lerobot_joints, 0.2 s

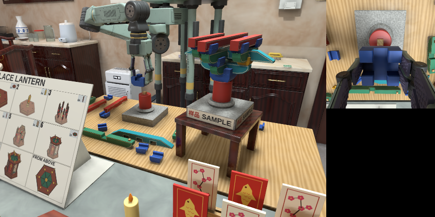R joints 23 109 -77 116 -67 93 -105, 545 260 186, 0 0 -100, -36 93 0, 57. Torso joints 615. Base. Camera 1069 962 421, -62 -68 -39, -73 68 -2
{"j1.pos": 23.0, "j2.pos": 109.2, "j3.pos": -76.6, "j4.pos": 116.0, "j5.pos": -67.0, "j6.pos": 93.1, "j7.pos": -105.4, "grip.pos": 47, "t1.pos": 615.0, "forward.pos": 0.0, "left.pos": 0.0, "turn_left.pos": 0.0}

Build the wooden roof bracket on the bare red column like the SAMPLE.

{"j1.pos": 23.3, "j2.pos": 108.9, "j3.pos": -76.8, "j4.pos": 117.3, "j5.pos": -67.3, "j6.pos": 92.6, "j7.pos": -104.7, "grip.pos": 40, "t1.pos": 614.9, "forward.pos": 0.0, "left.pos": 0.0, "turn_left.pos": 0.0}
